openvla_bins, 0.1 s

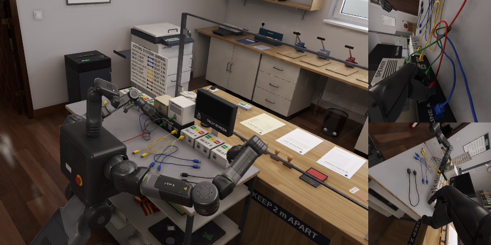R 236 199 1459, 17 72 67, -67 -42 61, 20, tips 15 22 125, 15 71 126, 7 44 75, -10 40 66, -21 39 60. L -186 -15 2094, 42 52 74, -64 -41 65, 0, tips 16 -38 124, 16 -59 126, 7 -45 63, -11 -43 56, -22 -41 51. Base. Camera 1941, 9 -87 -49

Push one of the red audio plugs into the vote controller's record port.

128 128 128 128 128 128 55 128 128 128 128 128 128 128 128 128 128 128 128 128 128 128 128 127 130 128 128 128 0 128 127 127 128 129 127 128 128 128 128 128 128 128 128 128 128 128 128
